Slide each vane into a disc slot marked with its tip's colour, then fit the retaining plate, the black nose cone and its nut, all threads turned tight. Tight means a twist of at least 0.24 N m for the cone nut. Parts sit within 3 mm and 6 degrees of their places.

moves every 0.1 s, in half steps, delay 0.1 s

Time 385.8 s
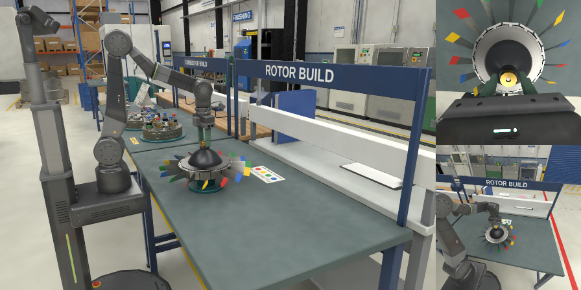C517 R485601574500600500553500415049e405495575

R482438499
R463430497
R441436494
R428454493
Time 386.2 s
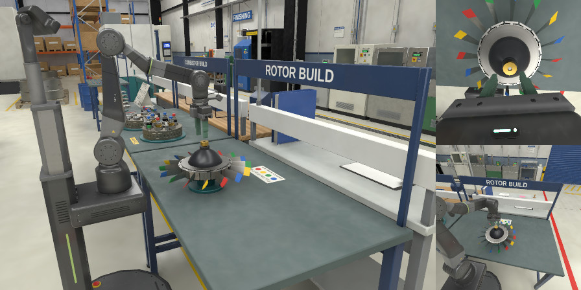C517 R481590574500600500553500415049e396494573

R435472494
R453486496
R477494497
R493498499
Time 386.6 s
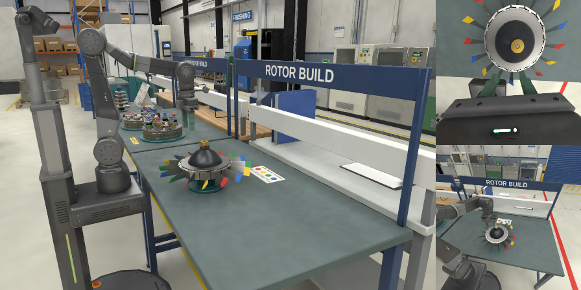C517 R468583573500600500553500415049e381493570

hold
hold
R504502501500486500500
R511502503500468500500
